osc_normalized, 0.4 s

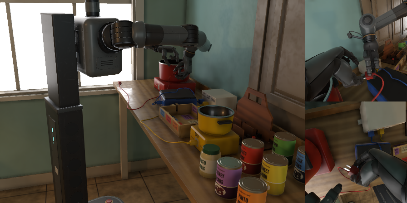R 585 68 181, -33 77 -55, 18 -52 -83, 19, tips 16 29 123, 25 65 125, 6 65 124, -13 42 56. L 597 126 235, -1 -61 -80, -72 56 -42, 24, tips 17 -19 124, 26 -74 125, 6 -44 74, -13 -40 67. Base. Camera -494 -1335 574, 52 80 -31, 84 -54 1

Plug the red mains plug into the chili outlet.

[-0.046, -0.159, 0.002, -0.145, -0.082, -0.124, 0.91, 0.009, 0.005, 0.000, 0.000, 0.000, 0.000, 0.000, 0.000, 0.000, -0.001, 0.006, 0.001, -0.003, -0.001, 0.000, 0.000, 0.000, 0.000, 0.50, 0.000, 0.000, 0.000, 0.000, 0.000, 0.000, 0.000, 0.000, 0.000, 0.000, 0.000, 0.000, 0.000, 0.000, 0.000]
